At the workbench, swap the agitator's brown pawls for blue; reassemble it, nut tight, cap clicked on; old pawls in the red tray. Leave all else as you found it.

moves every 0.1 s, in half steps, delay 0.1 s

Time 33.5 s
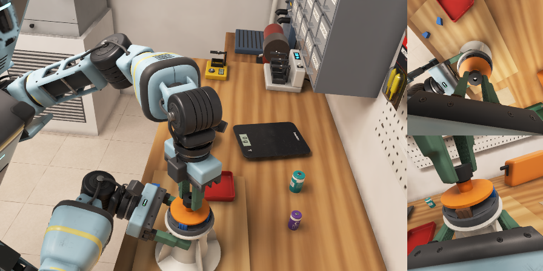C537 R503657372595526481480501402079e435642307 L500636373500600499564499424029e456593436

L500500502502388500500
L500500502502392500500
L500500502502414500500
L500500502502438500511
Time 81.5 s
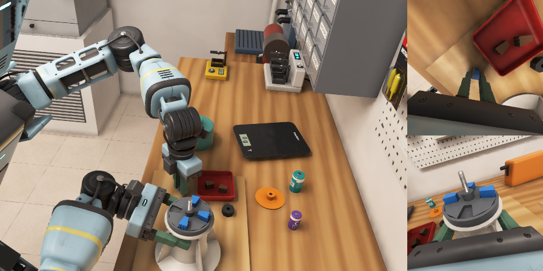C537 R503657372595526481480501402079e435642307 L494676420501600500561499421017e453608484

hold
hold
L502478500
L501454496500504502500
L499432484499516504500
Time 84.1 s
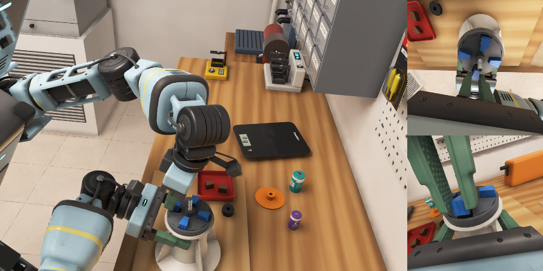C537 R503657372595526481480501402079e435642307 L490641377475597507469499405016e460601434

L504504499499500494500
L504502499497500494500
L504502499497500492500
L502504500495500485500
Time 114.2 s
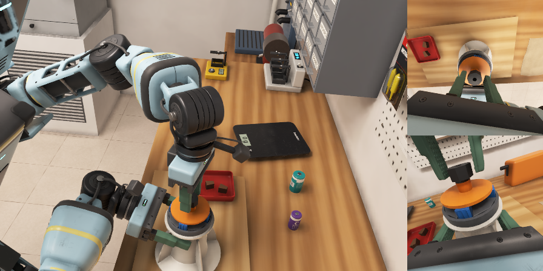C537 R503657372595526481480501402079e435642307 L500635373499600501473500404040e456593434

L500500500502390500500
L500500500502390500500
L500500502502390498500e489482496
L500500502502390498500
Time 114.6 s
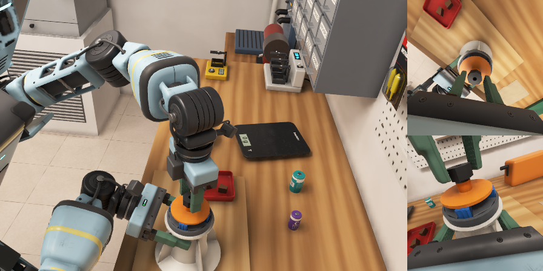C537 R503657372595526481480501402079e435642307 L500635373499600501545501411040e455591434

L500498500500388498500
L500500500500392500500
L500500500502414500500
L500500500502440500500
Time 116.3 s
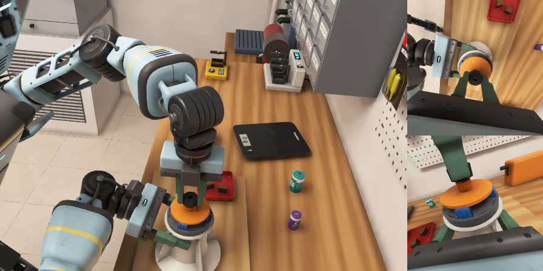C537 R503657372595526481480501402079e435642307 L500635373499600501599501483029e452587433

L500500500498610502500
L500500500498612502500
L500500500499612504500
L500500500499610504500
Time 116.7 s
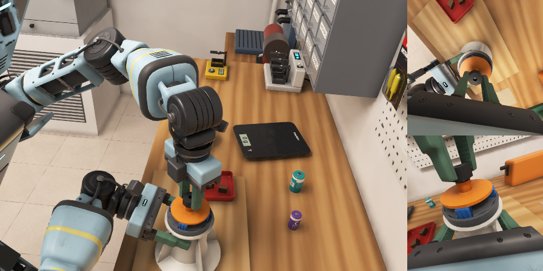C537 R503657372595526481480501402079e435642307 L500635373500600501555501416029e454590434

L500500500499610504500
L500500498498610502500e506510499
L500500498498610502500
L500500498498612502500
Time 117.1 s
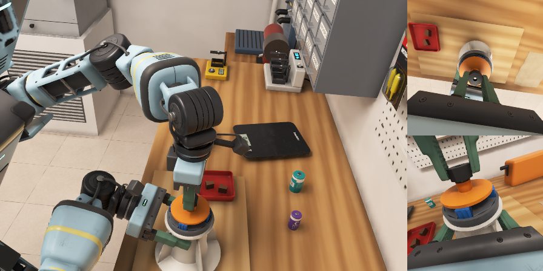C537 R503657372595526481480501402079e435642307 L500635373500600501475501403029e456593435

L500500498498612502500
L500500498498612502500
L500500498498610502500
L500500498498610502500e504508499
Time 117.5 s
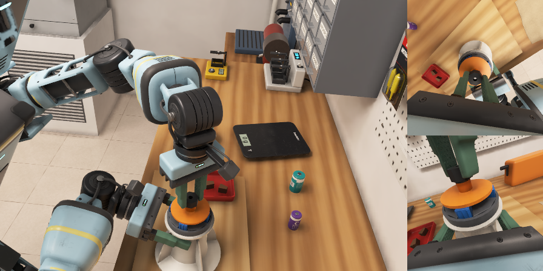C537 R503657372595526481480501402079e435642307 L500635373500600501411500454029e458596435

L500500498499612504500
L500500498499612504500
L498500498499610504500
L498500498499610504500
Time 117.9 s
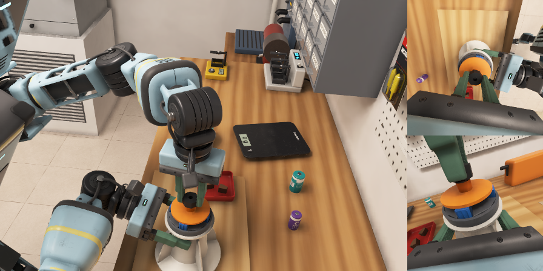C537 R503657372595526481480501402079e435642307 L500635373500600501403500525029e459598435

L498500498499612504500
L498500498501612504500e501504494
L498500498501610504500
L498500498501610504500
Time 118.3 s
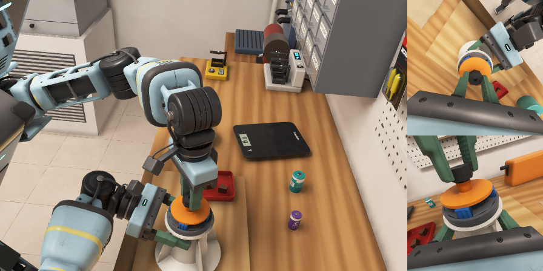C537 R503657372595526481480501402079e435642307 L500635373501600500463500593029e460600436

L498500498501612504500
L498500498501608504500
L498500498500588502500
L498500498500562502511
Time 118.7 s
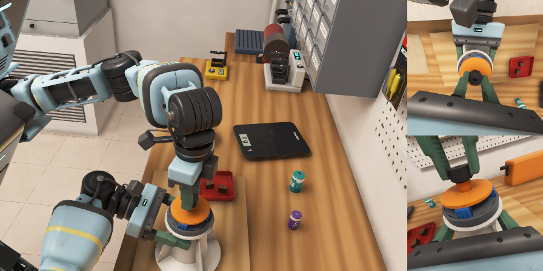C537 R503657372595526481480501402079e435642307 L500635373500600500544500590029e460602435

L498500498500532502500
L500500498500510502500
hold
L500500500500494500500
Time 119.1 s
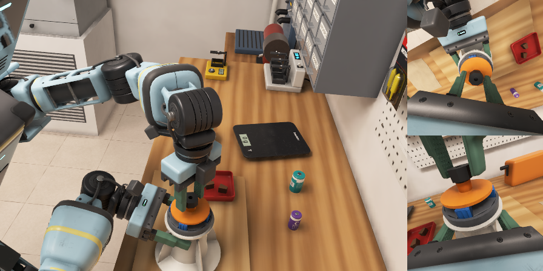C537 R503657372595526481480501402079e435642307 L500635373499600501568500574040e460603435

L500500502500460500500
L500500502502422500500
L500500500502402500500e494486501
L500500500502394498500
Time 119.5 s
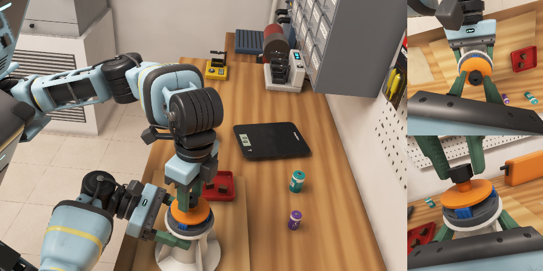C537 R503657372595526481480501402079e435642307 L500635373499600501543500590040e460603435

L500500500502390498500
L500500500500388500500
L500500500500388500500
L500500502502390498500
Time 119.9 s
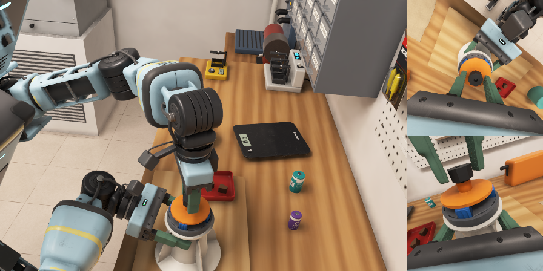C537 R503657372595526481480501402079e435642307 L500635373499600501473499596040e459600435

L500500500502390498500
L500500500500390498500e494486503
L500500500500390500500
L500500502502388500500
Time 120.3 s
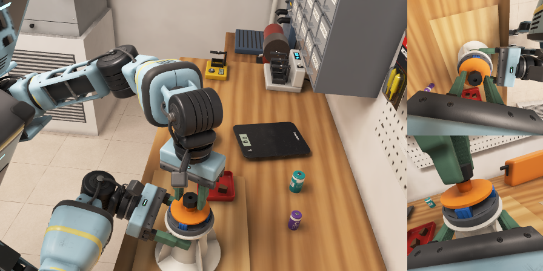C537 R503657372595526481480501402079e435642307 L500635373499600501406499535040e459598435

L500500500502388500500
L500500500502390498500
L500500500502390498500
L500500500500390498500e492482501
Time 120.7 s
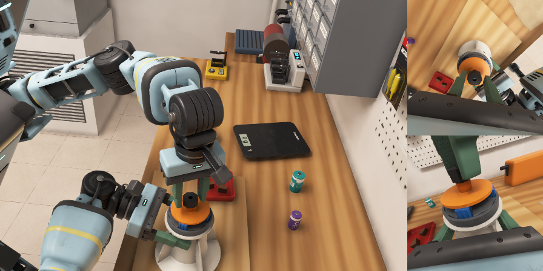C537 R503657372595526481480501402079e435642307 L500635373499600501411500454040e458596435

L500500500500390498500
L500500500502390500500
L500500500502390500500
L500500500502388498500
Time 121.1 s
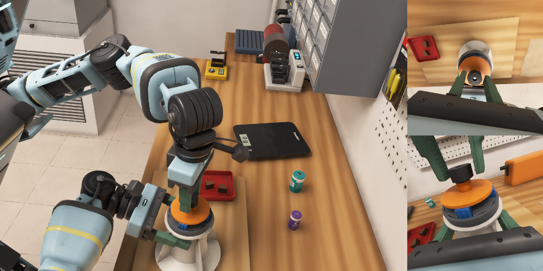C537 R503657372595526481480501402079e435642307 L500635373500600501465500406040e456593434

L500500502500388498500
L500500502500392500500
L500500500500410500500e493486493
L502500500502432500500
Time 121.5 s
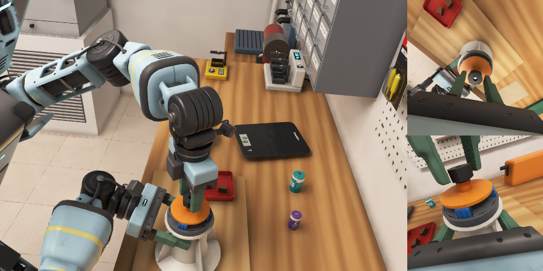C537 R503657372595526481480501402079e435642307 L500635373500600500546501411040e455591434

L500500500502462500500
L500500500
hold
L500500500500500500460
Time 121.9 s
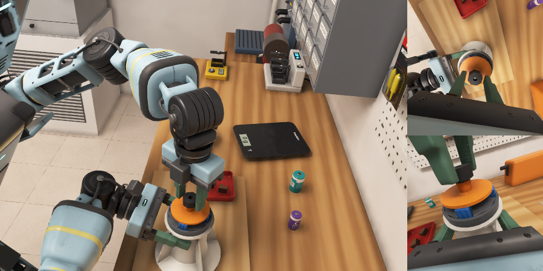C537 R503657372595526481480501402079e435642307 L500635373499600501579501438040e454589433

hold
hold
hold
hold
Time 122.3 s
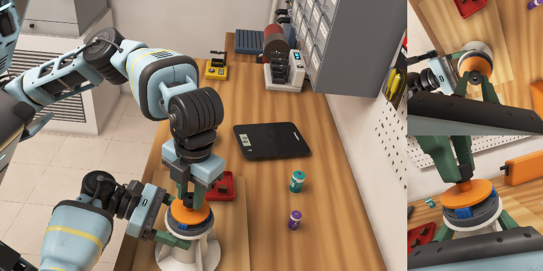C537 R503657372595526481480501402079e435642307 L500635373499600501579501438029e454589433

hold
L500500500500540500500
L500500500498582500500
L500500500498602502500
L500500500498608502500
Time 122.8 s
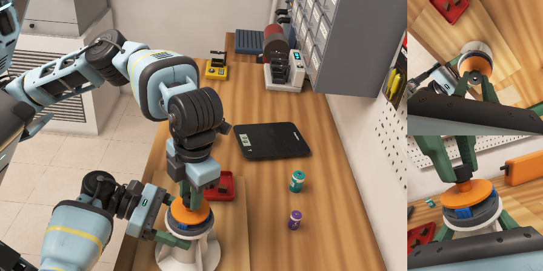C537 R503657372595526481480501402079e435642307 L500635373500600501548501413029e455590434

L500500500498610502500
L500500500498610502500e506510501
L500500498498610502500
L500500498499610504500
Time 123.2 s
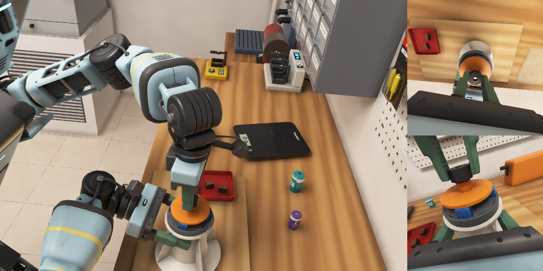C537 R503657372595526481480501402079e435642307 L500635373500600501468501405029e456593435

L500500498499612504500
L500500498498612502500
L500500498498610502500
L500500498499610504500e504510499
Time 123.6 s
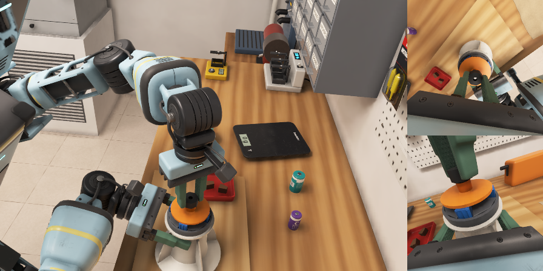C537 R503657372595526481480501402079e435642307 L500635374500600501408501460029e458596435

L499500496499612504500
L499500496499612504500
L497500496499610504500
L498500498499610504500
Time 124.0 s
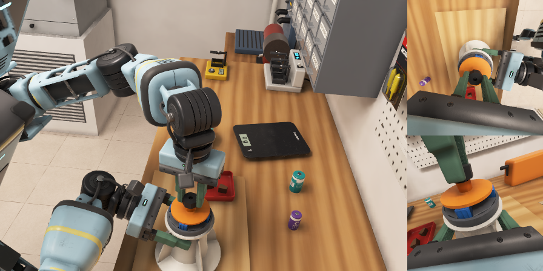C537 R503657372595526481480501402079e435642307 L500636373501600501409500541029e459598435

L498500498499612506500e501506496
L497500496499612506500
L497500496501612504500
L498500498501612504500
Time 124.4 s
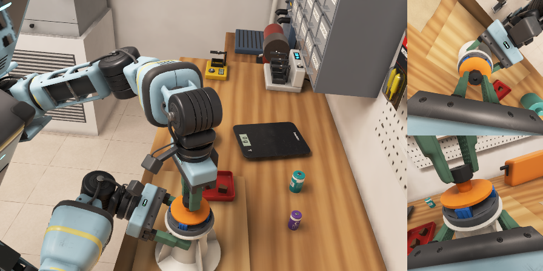C537 R503657372595526481480501402079e435642307 L500636373500600500470500595029e460600436

L498500498501610504500
L498500498500608502500
L498500498500592502500
L498500498500568502511
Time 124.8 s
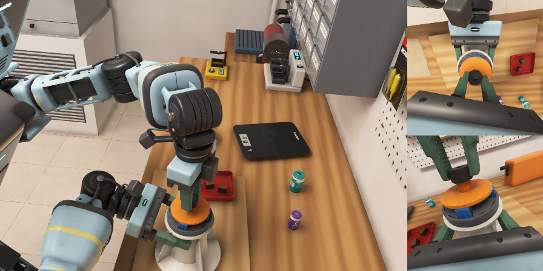C537 R503657372595526481480501402079e435642307 L500636373500600500548500588029e460603435

L498500498500538502500
hold
hold
L500500502500494502500
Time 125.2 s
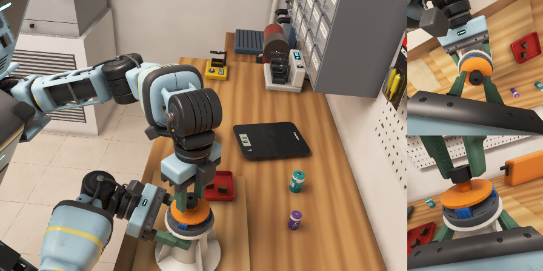C537 R503657372595526481480501402079e435642307 L500636373500600501568500573040e461603435

L500500502500460500500
L500500500502422500500e494488501
L500500500502402500500
L500500500500394498500
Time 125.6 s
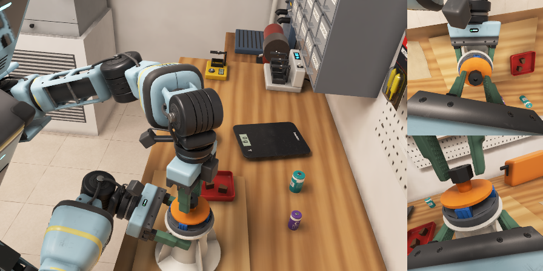C537 R503657372595526481480501402079e435642307 L500636373499600501534499594040e460602435

L500500502500390498500
L500498500502388500500
L500500500502388500500
L500502500502390498500
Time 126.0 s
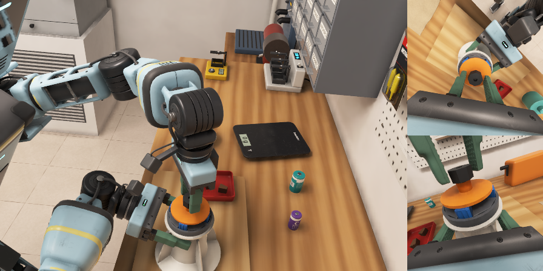C537 R503657372595526481480501402079e435642307 L500635373499600501463499593040e460601435

L500500502500390498500
L500500500500390500500e494486501
L500500500500388500500
L500500500502388498500
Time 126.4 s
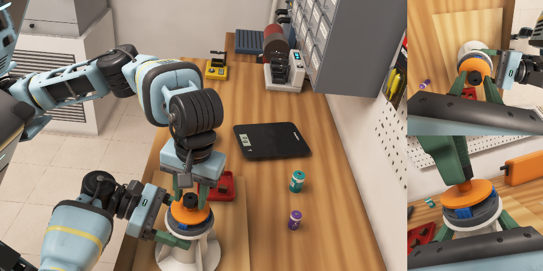C537 R503657372595526481480501402079e435642307 L500636373499600501403499525040e459599435

L500500502502390500500
L500500500502390500500
L500500500502390498500
L500500500502390498500e492484499
